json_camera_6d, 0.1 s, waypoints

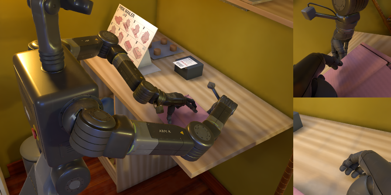R 298 62 1397, -40 38 83, 78 -34 53, 64, tips 15 6 124, 21 85 125, 4 85 125, -13 85 121, -27 87 109. L 152 77 1310, 33 70 64, -89 45 -4, 96, tips 14 14 122, 24 -106 124, 7 -106 126, -10 -40 66, -21 -40 59. Base. Camera 1797, 4 -81 -58
{"right": {"position": [0.298, 0.062, 1.397], "rotation": [-0.484, -0.859, 0.165, 0.779, -0.337, 0.529], "gripper": 0.064, "thumb": [0.015, 0.006, 0.124], "index": [0.021, 0.085, 0.125], "middle": [0.004, 0.085, 0.125], "ring": [-0.013, 0.085, 0.121], "little": [-0.027, 0.087, 0.109]}, "left": {"position": [0.152, 0.077, 1.310], "rotation": [0.314, 0.557, -0.769, -0.892, 0.451, -0.037], "gripper": 0.096, "thumb": [0.014, 0.014, 0.122], "index": [0.024, -0.106, 0.124], "middle": [0.007, -0.106, 0.126], "ring": [-0.010, -0.040, 0.066], "little": [-0.021, -0.040, 0.059]}, "base": [0.000, 0.000, 0.000]}

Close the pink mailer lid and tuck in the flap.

{"right": {"position": [0.297, 0.061, 1.398], "rotation": [-0.483, -0.860, 0.166, 0.780, -0.337, 0.527], "gripper": 0.066, "thumb": [0.015, 0.003, 0.123], "index": [0.021, 0.085, 0.125], "middle": [0.004, 0.085, 0.125], "ring": [-0.013, 0.085, 0.121], "little": [-0.028, 0.087, 0.109]}, "left": {"position": [0.158, 0.078, 1.316], "rotation": [0.315, 0.559, -0.767, -0.893, 0.448, -0.040], "gripper": 0.090, "thumb": [0.016, 0.008, 0.124], "index": [0.024, -0.105, 0.124], "middle": [0.007, -0.107, 0.126], "ring": [-0.010, -0.040, 0.066], "little": [-0.021, -0.040, 0.060]}, "base": [0.000, 0.000, 0.000]}
